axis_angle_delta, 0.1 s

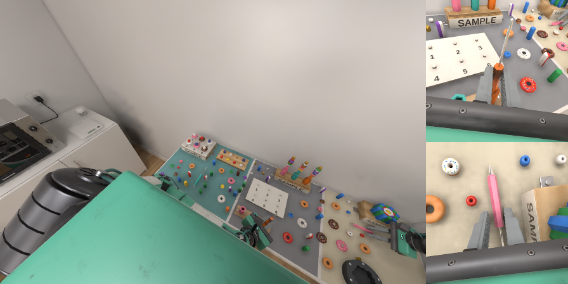R 595 -540 20, 21 43 -88, 97 1 24, 22. L 376 -97 111, 79 -45 -43, -49 -87 0, 13. Base. Camera 123 36 791, 58 33 -74, 49 -87 0

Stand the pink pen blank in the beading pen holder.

right position: 0.0 0.0 0.0; rotation: -0.23 -0.97 -0.04 0.4
left position: 0.0 0.0 0.0; gripper: 0.6
base: 0.0 0.0 0.0
